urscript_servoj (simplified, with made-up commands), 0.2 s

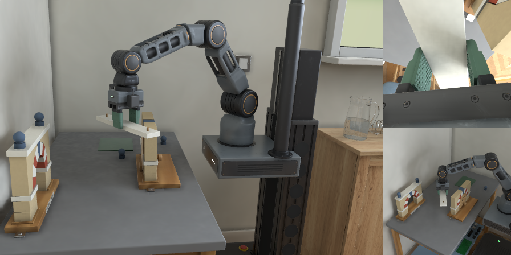R joints -30 29 82 0 68 85, 503 257 228, 0 0 -100, -83 -57 0, 48. Torso joints 466. Base. Camera 504 1375 510, -18 -95 -25, -98 17 5
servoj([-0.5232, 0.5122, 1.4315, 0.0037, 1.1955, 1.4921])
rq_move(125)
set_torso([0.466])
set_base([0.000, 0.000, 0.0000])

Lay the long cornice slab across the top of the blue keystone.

servoj([-0.4404, 0.3648, 1.5872, -0.0060, 1.1872, 1.6485])
rq_move(153)
set_base([0.000, 0.000, -0.0001])
